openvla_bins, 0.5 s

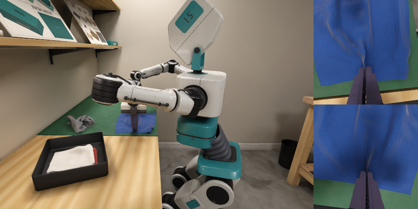R -143 56 1215, -2 97 26, -100 -1 -6, 2. L -122 137 960, -3 87 49, 100 1 6, 3. Base. Camera 443, 2 -95 -31

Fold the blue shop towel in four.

128 116 124 128 128 128 0 128 115 125 128 126 128 12 128 128 128
